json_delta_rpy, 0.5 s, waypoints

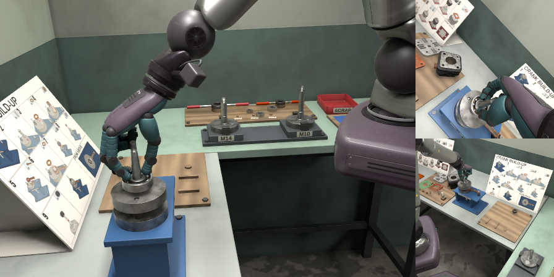R 395 432 197, -1 0 -100, 64 77 0, 18, tips 14 29 124, 23 62 124, 6 62 123, -10 40 66, -22 39 60. Base. Camera -17 837 491, 50 -77 -40, -84 -53 -4

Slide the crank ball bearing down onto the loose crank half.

{"arm": {"position": {"x": -4.0, "y": -4.9, "z": -24.0}, "rotation": {"roll": -0.5, "pitch": 0.8, "yaw": -0.3}, "grip": 0.32, "thumb": {"thumb_x": 0.9, "thumb_y": -4.9, "thumb_z": 2.0}, "index": {"index_x": 1.3, "index_y": 8.1, "index_z": 2.8}, "middle": {"middle_x": 1.1, "middle_y": 8.6, "middle_z": 4.5}, "ring": {"ring_x": 0.1, "ring_y": 0.2, "ring_z": -0.8}, "little": {"little_x": 0.4, "little_y": 0.1, "little_z": -0.7}}, "base": {"forward": -0.4, "left": 0.0, "turn_left": 0.0}}
